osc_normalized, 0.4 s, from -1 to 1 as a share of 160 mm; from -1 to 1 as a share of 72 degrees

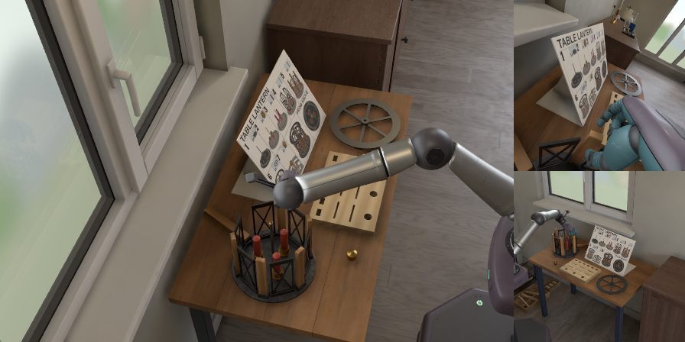R 728 -1 198, 24 -7 -97, -6 -100 5, 25, tips 15 19 124, 15 75 125, 6 44 74, -10 40 66, -21 39 59. Base. Camera 411 1055 1631, 22 -60 -77, -96 -28 -5

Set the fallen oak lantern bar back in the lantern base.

[-0.018, 0.064, 0.494, 0.023, 0.017, 0.231, 0.49, 0.000, 0.000, 0.000, 0.000, 0.000, 0.000, 0.000, 0.000, 0.000, 0.000, 0.000, 0.000, 0.000, 0.000, 0.000, 0.000, 0.000, 0.000]
